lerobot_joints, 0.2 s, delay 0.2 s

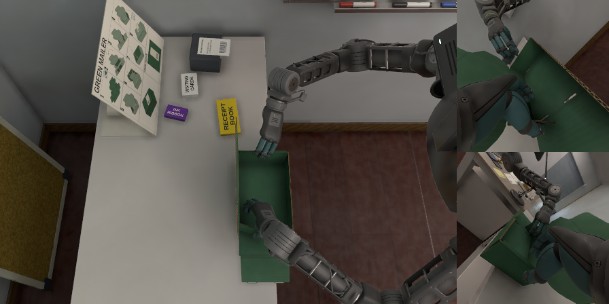R joints 37 36 -33 104 77 -67 -53, 553 -99 876, 34 18 -92, 5 98 21, 40, tips 15 19 125, 21 75 125, 4 74 125, -13 74 121. L joints 37 32 -33 96 67 -73 -59, 581 130 823, 33 -1 -94, -6 100 -3, 60, tips 15 -9 125, 21 -84 125, 4 -84 125, -13 -84 122. Torso joints 247. Base. Camera 662 544 2147, 0 -44 -90, -100 0 0
{"right_j1.pos": 36.9, "right_j2.pos": 36.2, "right_j3.pos": -33.4, "right_j4.pos": 104.1, "right_j5.pos": 77.0, "right_j6.pos": -66.7, "right_j7.pos": -53.1, "right_grip.pos": 42, "right_thumb_x.pos": 15.0, "right_thumb_y.pos": 19.2, "right_thumb_z.pos": 124.8, "right_index_x.pos": 21.3, "right_index_y.pos": 74.6, "right_index_z.pos": 125.4, "right_middle_x.pos": 3.8, "right_middle_y.pos": 74.4, "right_middle_z.pos": 125.4, "right_ring_x.pos": -13.0, "right_ring_y.pos": 74.3, "right_ring_z.pos": 121.2, "left_j1.pos": 36.8, "left_j2.pos": 31.8, "left_j3.pos": -33.1, "left_j4.pos": 96.4, "left_j5.pos": 67.1, "left_j6.pos": -72.8, "left_j7.pos": -58.6, "left_grip.pos": 63, "left_thumb_x.pos": 15.0, "left_thumb_y.pos": -9.0, "left_thumb_z.pos": 124.6, "left_index_x.pos": 21.2, "left_index_y.pos": -84.0, "left_index_z.pos": 125.1, "left_middle_x.pos": 4.2, "left_middle_y.pos": -84.3, "left_middle_z.pos": 125.3, "left_ring_x.pos": -12.9, "left_ring_y.pos": -84.3, "left_ring_z.pos": 121.8, "t1.pos": 246.9, "forward.pos": 0.0, "left.pos": 0.0, "turn_left.pos": 0.0}

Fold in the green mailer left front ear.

{"right_j1.pos": 40.5, "right_j2.pos": 33.3, "right_j3.pos": -36.2, "right_j4.pos": 104.9, "right_j5.pos": 67.5, "right_j6.pos": -69.5, "right_j7.pos": -32.5, "right_grip.pos": 42, "right_thumb_x.pos": 15.1, "right_thumb_y.pos": 19.3, "right_thumb_z.pos": 124.8, "right_index_x.pos": 21.3, "right_index_y.pos": 74.5, "right_index_z.pos": 125.4, "right_middle_x.pos": 3.8, "right_middle_y.pos": 74.5, "right_middle_z.pos": 125.3, "right_ring_x.pos": -13.0, "right_ring_y.pos": 74.0, "right_ring_z.pos": 121.4, "left_j1.pos": 36.8, "left_j2.pos": 31.8, "left_j3.pos": -33.1, "left_j4.pos": 96.4, "left_j5.pos": 67.1, "left_j6.pos": -72.8, "left_j7.pos": -58.6, "left_grip.pos": 63, "left_thumb_x.pos": 15.1, "left_thumb_y.pos": -9.4, "left_thumb_z.pos": 124.6, "left_index_x.pos": 21.0, "left_index_y.pos": -83.6, "left_index_z.pos": 125.3, "left_middle_x.pos": 4.3, "left_middle_y.pos": -84.5, "left_middle_z.pos": 125.3, "left_ring_x.pos": -12.9, "left_ring_y.pos": -84.2, "left_ring_z.pos": 121.7, "t1.pos": 246.9, "forward.pos": 0.1, "left.pos": 0.0, "turn_left.pos": 0.0}
